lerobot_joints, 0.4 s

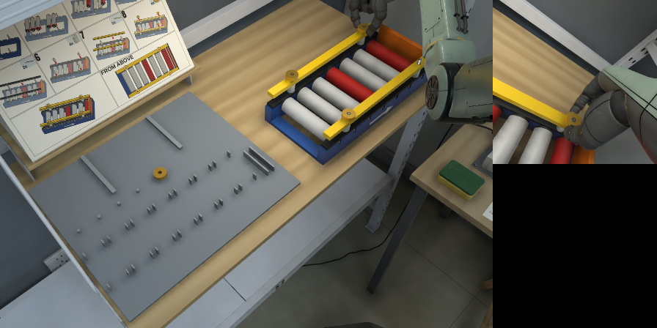R joints 11 34 72 24 -76 -39, 765 -35 111, 0 0 -100, 88 48 0, 10, tips 17 36 148, 21 76 150, 8 54 76, -13 52 67. Torso joints 790. Base. Camera -195 378 855, 60 -7 -80, -12 -99 -1
{"j1.pos": 10.9, "j2.pos": 33.7, "j3.pos": 71.6, "j4.pos": 23.6, "j5.pos": -76.3, "j6.pos": -39.4, "grip.pos": 8, "thumb_x.pos": 17.1, "thumb_y.pos": 36.2, "thumb_z.pos": 148.4, "index_x.pos": 21.4, "index_y.pos": 76.1, "index_z.pos": 149.9, "middle_x.pos": 8.3, "middle_y.pos": 53.7, "middle_z.pos": 76.2, "ring_x.pos": -13.4, "ring_y.pos": 51.7, "ring_z.pos": 67.2, "t1.pos": 789.5, "forward.pos": 0.0, "left.pos": 0.0, "turn_left.pos": 0.0}

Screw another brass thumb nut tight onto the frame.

{"j1.pos": 9.0, "j2.pos": 31.2, "j3.pos": 76.3, "j4.pos": 16.0, "j5.pos": -74.0, "j6.pos": -26.1, "grip.pos": 0, "thumb_x.pos": 24.7, "thumb_y.pos": 66.3, "thumb_z.pos": 137.3, "index_x.pos": 25.5, "index_y.pos": 46.9, "index_z.pos": 137.6, "middle_x.pos": 8.3, "middle_y.pos": 53.7, "middle_z.pos": 76.1, "ring_x.pos": -13.4, "ring_y.pos": 51.8, "ring_z.pos": 67.0, "t1.pos": 789.7, "forward.pos": 0.0, "left.pos": 0.0, "turn_left.pos": 0.0}
